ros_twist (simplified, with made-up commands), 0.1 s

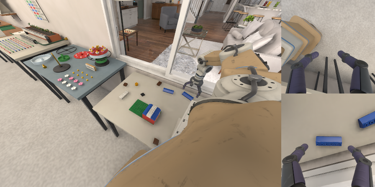R 196 -722 69, 0 0 -100, 100 -9 0, 109, tips 0 -63 146, 0 63 147. L 277 341 133, 0 0 -100, 73 68 0, 51, tips 0 34 146, 0 -33 146. Base. Head -42 48. Camera 79 -54 643, 49 -45 -75, -67 -74 0

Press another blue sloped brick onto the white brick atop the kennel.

right_twist: {linear: {x: 0.011, y: -0.008, z: -0.093}, angular: {x: -0.02, y: -0.03, z: 0.04}}
right_gripper: {position: 0.109}
right_thumb: {thumb_x: 0.000, thumb_y: 0.000, thumb_z: 0.000}
right_index: {index_x: 0.000, index_y: 0.000, index_z: 0.000}
left_twist: {linear: {x: 0.000, y: 0.000, z: 0.000}, angular: {x: 0.00, y: 0.00, z: 0.00}}
left_gripper: {position: 0.052}
left_thumb: {thumb_x: 0.000, thumb_y: 0.000, thumb_z: 0.000}
left_index: {index_x: 0.000, index_y: 0.000, index_z: 0.000}
cmd_vel: {linear: {x: 0.000, y: 0.000}, angular: {z: 0.00}}
head: {pan: 0.00, tilt: 0.00}
